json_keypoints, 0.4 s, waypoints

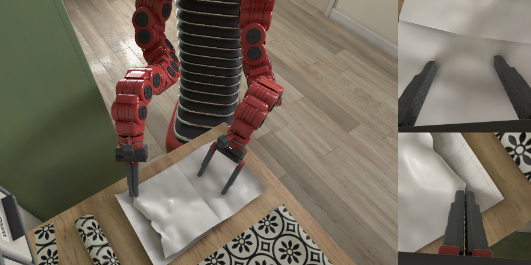R 761 -91 839, 63 11 -77, 22 -98 4, 2. L 675 123 815, 58 -32 -75, -48 -88 0, 80. Camera 1039 149 1595, -56 -11 -82, -19 98 0
{"right": {"points": [684.8, -104.1, 930.9, 758.2, -80.4, 838.3, 762.8, -101.4, 839.1]}, "left": {"points": [605.0, 161.5, 905.1, 650.7, 79.3, 815.4, 698.9, 166.8, 815.4]}}

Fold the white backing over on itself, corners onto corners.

{"right": {"points": [685.1, -104.1, 930.7, 756.3, -71.6, 837.6, 764.9, -110.2, 839.1]}, "left": {"points": [606.0, 160.9, 898.7, 650.6, 79.8, 807.4, 698.4, 167.7, 807.5]}}
